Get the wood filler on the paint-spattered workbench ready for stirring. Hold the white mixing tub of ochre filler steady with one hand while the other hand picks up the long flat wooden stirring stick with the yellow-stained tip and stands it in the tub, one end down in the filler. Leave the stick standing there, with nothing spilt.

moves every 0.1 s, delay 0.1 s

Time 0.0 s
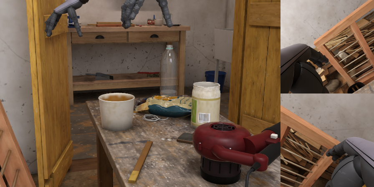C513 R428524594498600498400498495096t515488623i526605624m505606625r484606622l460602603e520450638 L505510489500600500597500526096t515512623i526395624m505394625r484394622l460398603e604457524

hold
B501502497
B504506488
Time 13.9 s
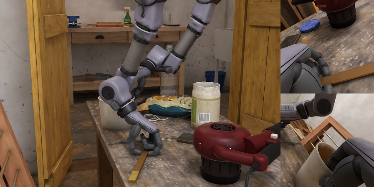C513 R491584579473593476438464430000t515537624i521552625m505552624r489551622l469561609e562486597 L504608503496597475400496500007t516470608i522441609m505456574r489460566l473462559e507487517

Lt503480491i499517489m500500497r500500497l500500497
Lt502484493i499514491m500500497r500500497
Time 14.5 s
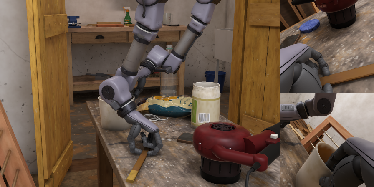C513 R491584579473593476438464431000t515537624i521552625m505552624r489551622l469561610e562486597 L504607503495597475400495501006t515469608i522441610m505456567r489460559l473462555e512487515

Rr500497499 L499482502m500500497r500499497l500499498
L497475505501498499500m500500497l500499498
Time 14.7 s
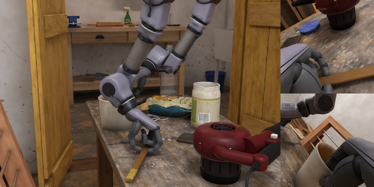C513 R491584579473593476438464431000t515537624i521552625m505552624r489551622l469561610e562486597 L504604503495597475400495501006t515469608i522441610m505456566r488459558l473462554e517486513

Rl500498500 L492467511502495499500t502489495i499511493m500499498r500499499l500499498
Rl500498500 L487462518504492498500t502487494i499513492m500499498
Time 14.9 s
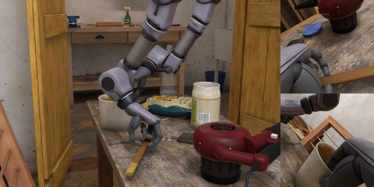C513 R491584579473593476438464430000t515537624i521552625m505552624r489551622l469561610e562486597 L503596505497597476400496497006t515469608i522441610m505456564r488458557l473461552e523485510

L482459526505489497500t503485493i499515491r500499499l500499499
R499500501l500497499 L478461530506486496500t503483492i499517490l500499499
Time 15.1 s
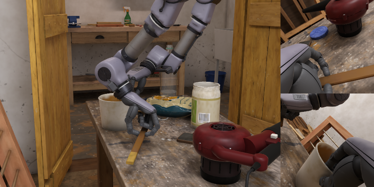C513 R491584579473593476438464430000t515537624i521552625m505552624r489551622l469561610e562486597 L499588511500598479401498490006t515469608i522441609m505455563r488458556l473461552e527484508

Rl500497499 L475463534508485496500t503481491i498518488l500499499
Rl500498500 L475465535509484497500t503480490
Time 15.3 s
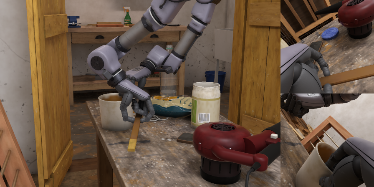C513 R491584579473593476438464430000t515537624i521552625m505552624r489551622l469561609e562486597 L496582516504598483402501482006t515469608i522441610m505455563r488457556l472460551e527484506

Rl499500500 L475467537509484497500
Rl499499500 L474469538510484497500t504480490i499519487
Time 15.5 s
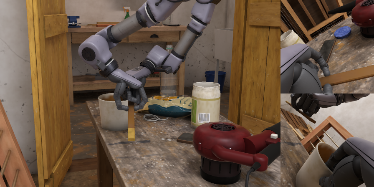C513 R490584579473593476438464430000t515537624i521552625m505552624r489551622l469561610e562486597 L491574524507599490404504471006t514469608i522441610m505455563r488457556l472460551e525485506

Rl499498500 L473471538511484498500
Rl499498500 L473472538511483499500
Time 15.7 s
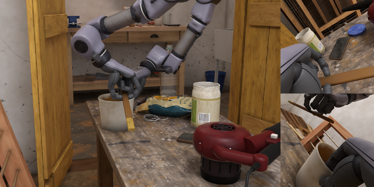C513 R490584579473593476438464430000t515537624i521552625m505552624r489551622l469561610e562486597 L486568532509600498408508461006t514469608i522441610m505455563r488457556l472460551e523485505

L472473539511483500500
Rl499497499 L473476539511483501500
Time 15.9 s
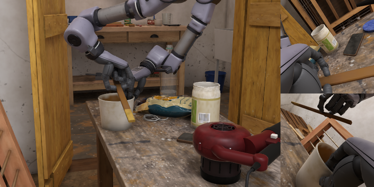C513 R491584579473593476438464430000t515537624i521552625m505552624r489551622l469561610e562486597 L479561542509599509415512448006t514469608i522441610m505455563r488457556l472460551e521485504

L473477539512484501500
Rr500497498l499498500 L474478538512484502500
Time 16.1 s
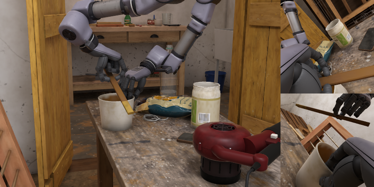C513 R490584579473593476438464430000t515537624i521552625m505552624r489551622l469560609e562486597 L473556550507598518422516440006t514469608i522441610m505455563r488457556l472460551e519486504

Rl499500500 L474479538511484503500
Rl499499500 L475482538511484504500
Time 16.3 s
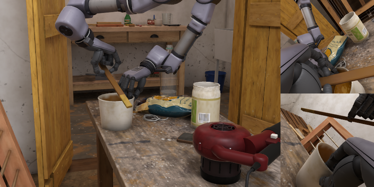C513 R490584579473593476438464430000t515537624i521552625m505552624r489550622l469560610e562486597 L469552556503597524427519434006t514469608i522441610m505455563r488457556l472460551e517486504

Rr500498499l499498500 L474483539511484506500
Rl499498500 L475485538511484507500
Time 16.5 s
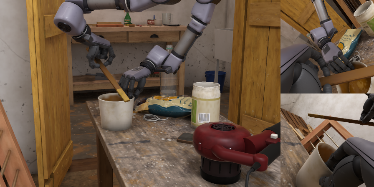C513 R490584579473593476438464430000t515537624i521552625m505552624r489551622l469561610e562486597 L463548565497595531434522428006t514469608i522441610m505455563r488457556l472460551e517486506

Rl499498499 L475486538511485508500
Rl499497499 L476488536511486508500
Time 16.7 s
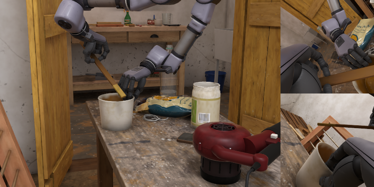C513 R491584579473593476438464430000t515537624i521552625m505552624r489551622l469560610e562486597 L458545573489592538441524423006t514469608i522441610m505455563r488457556l472460551e518486509

Rl499498500 L479491533510487509500
Rl498500500 L483495528508489509500
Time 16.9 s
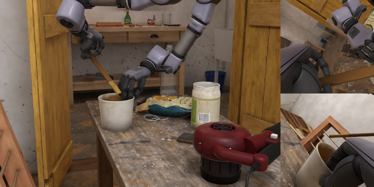C513 R490584579473593476438464430000t515537624i521552625m505552624r489551622l469560609e562486597 L451542582477587544449527419006t514469608i522441610m505455563r488457556l472460551e519486513

Rl498499500 L489497519505493507500
Rl499498500 L493499510503496504500
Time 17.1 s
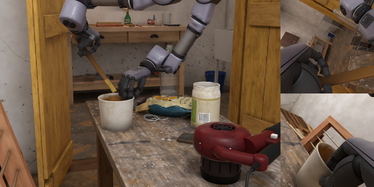C513 R491584579473593476438464430000t515537624i521552625m505552624r489551622l469561609e562486597 L449542586471584545452528417006t514469608i522441610m505455563r488457556l472460551e520486516

Rl499499500
Rl499498499 L500500501501499501500
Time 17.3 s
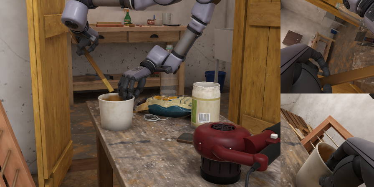C513 R491584579473593476438464430000t515537624i521552625m505552624r489551622l469561610e562486597 L447541588468583546453529416006t514469608i522441610m505455563r488457556l472460551e520486516

Rl499498499
Rl498499500
